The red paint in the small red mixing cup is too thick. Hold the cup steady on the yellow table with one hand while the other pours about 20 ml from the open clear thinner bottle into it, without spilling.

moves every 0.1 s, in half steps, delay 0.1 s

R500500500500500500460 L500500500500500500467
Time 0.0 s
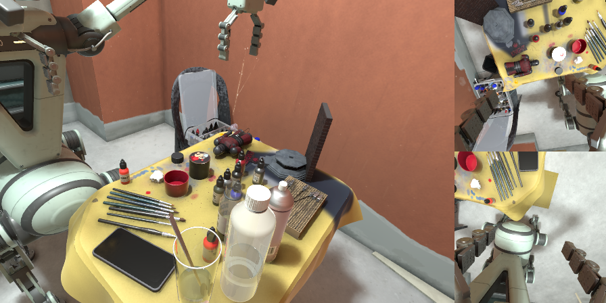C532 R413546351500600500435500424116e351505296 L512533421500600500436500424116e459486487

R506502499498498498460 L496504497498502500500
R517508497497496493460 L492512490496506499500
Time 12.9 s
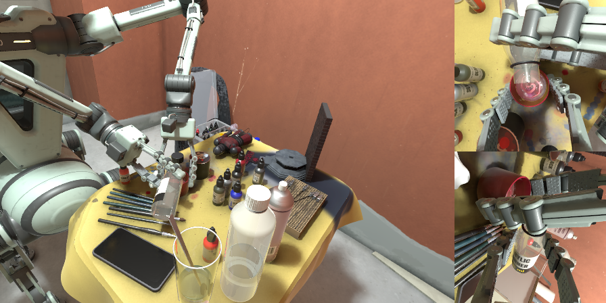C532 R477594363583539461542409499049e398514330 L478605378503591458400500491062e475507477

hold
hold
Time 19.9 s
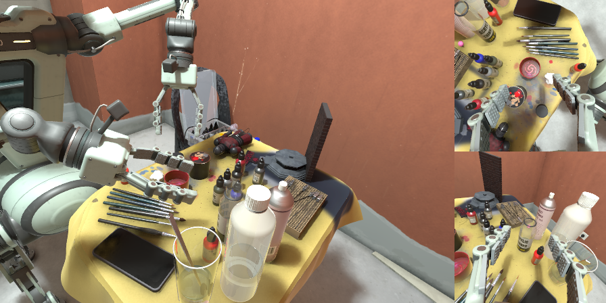C532 R489571338591539516517500402073e358534292 L477575391503591458400500491083e464506500

hold
hold
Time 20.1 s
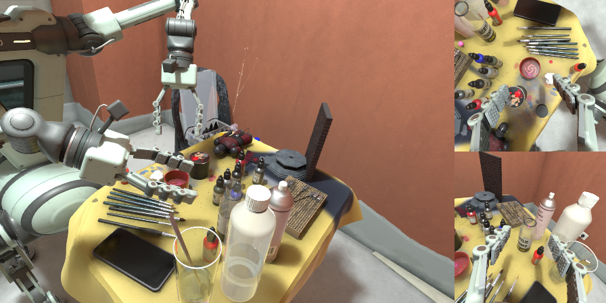C532 R489571338591539516517500402073e358534292 L477575391503591458400500491083e465506500

hold
hold
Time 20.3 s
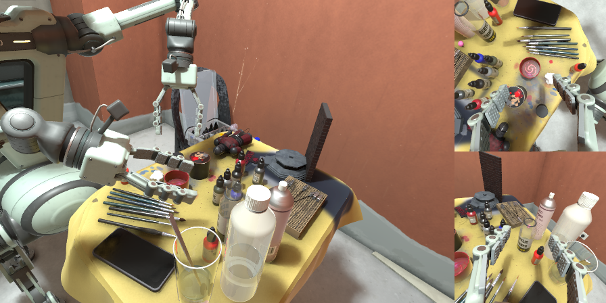C532 R489571338591539516517500402073e358534292 L477575391503591458400500491083e464506500

hold
hold
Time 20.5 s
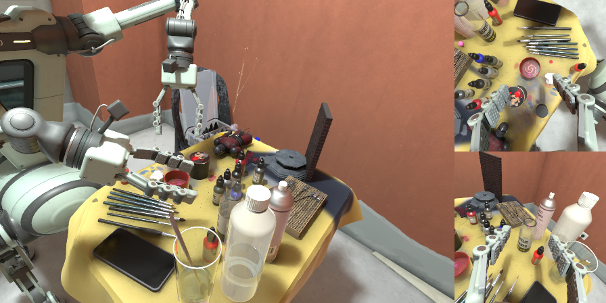C532 R489571338591539516517500402073e358534292 L477575391503591458400500491083e464506500

hold
hold
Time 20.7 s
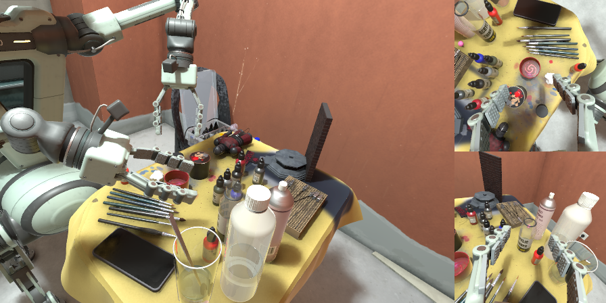C532 R489571338591539516517500402073e358534292 L477575391503591458400500491083e464506500

hold
hold
